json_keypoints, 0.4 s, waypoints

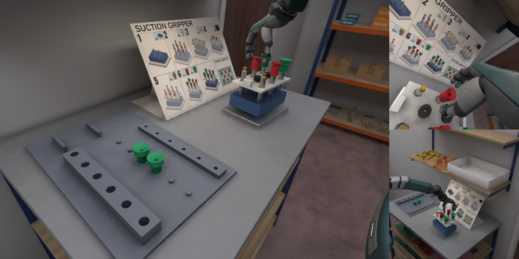R 593 -165 182, -2 1 -100, 95 -32 -2, 54, tips 15 12 124, 23 81 126, 6 82 125. Base. Camera 224 507 365, 57 -62 -54, -71 -70 5
{"arm": {"points": [594.9, -165.5, 301.9, 557.4, -152.5, 182.7, 627.9, -176.6, 181.2], "thumb": [15.2, 12.0, 124.3], "index": [23.3, 81.0, 125.5], "middle": [6.4, 81.9, 125.4]}, "base": [0.0, 0.0, 0.000]}

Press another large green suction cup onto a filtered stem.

{"arm": {"points": [594.9, -158.8, 321.1, 557.4, -146.4, 201.9, 628.1, -169.2, 200.4], "thumb": [15.1, 11.4, 124.0], "index": [23.1, 81.6, 125.4], "middle": [6.5, 82.1, 125.4]}}
